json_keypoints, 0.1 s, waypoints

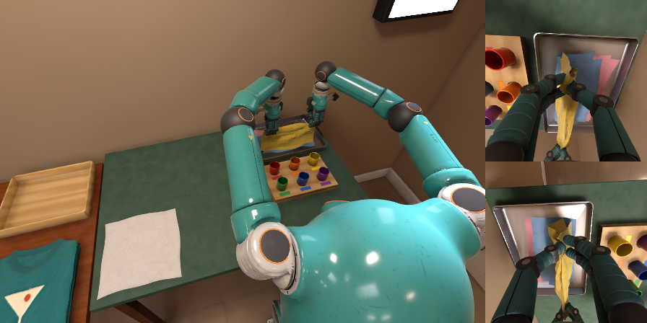R 623 -131 978, 1 0 -100, -100 -9 -1, 0, tips 0 -9 147, 12 4 148, -12 6 148. L 616 60 975, 1 1 -100, 100 7 1, 0, tips 0 7 147, 12 -5 148, -12 -6 147. Base. Camera -141 315 1685, 65 -12 -75, -20 -98 -1
{"right": {"points": [621.8, -130.6, 1098.2, 633.0, -129.7, 978.3, 613.1, -131.4, 978.1], "thumb": [0.0, -9.2, 146.5], "index": [11.5, 3.6, 147.8], "middle": [-11.5, 5.6, 148.2]}, "left": {"points": [614.6, 58.9, 1094.8, 626.3, 60.6, 975.0, 606.3, 59.2, 974.7], "thumb": [0.0, 7.0, 147.0], "index": [11.5, -5.4, 148.4], "middle": [-11.5, -6.3, 147.1]}, "base": [0.0, 0.0, 0.000]}

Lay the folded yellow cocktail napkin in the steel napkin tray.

{"right": {"points": [629.6, -130.5, 1093.6, 640.4, -129.9, 973.7, 620.5, -131.4, 973.6], "thumb": [0.0, 3.6, 140.7], "index": [11.5, -5.9, 143.5], "middle": [-11.5, -5.0, 143.6]}, "left": {"points": [622.7, 59.1, 1090.6, 632.8, 59.9, 970.6, 612.8, 58.8, 970.6], "thumb": [0.0, -5.3, 141.5], "index": [11.5, 6.2, 143.4], "middle": [-11.5, 1.2, 143.4]}, "base": [0.0, 0.1, 0.001]}
